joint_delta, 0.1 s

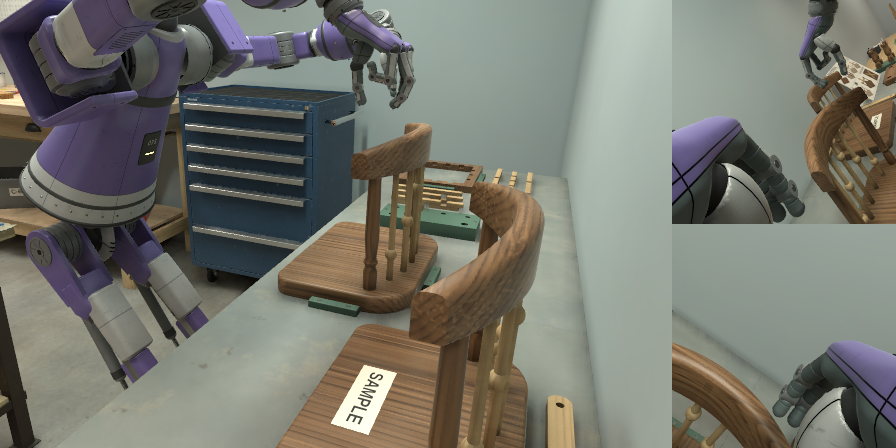R joints 140 26 -91 103 -104 86 -102, 531 -17 351, 0 0 -100, 100 -1 0, 42, tips 16 18 124, 23 75 126, 6 75 125, -10 40 66. L joints 63 89 -22 93 141 -65 -59, 468 361 337, 24 -36 -90, -50 75 -44, 21, tips 13 -19 125, 24 -51 125, 6 -57 126, -10 -36 62. Torso joints 417. Base. Camera 761 -858 448, -31 88 -35, 94 34 2

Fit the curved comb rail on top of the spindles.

R517576506596512517519501t500500500r500500499 L501500501500498499501500t500500500i500500500m500500500r500500500 B500500500
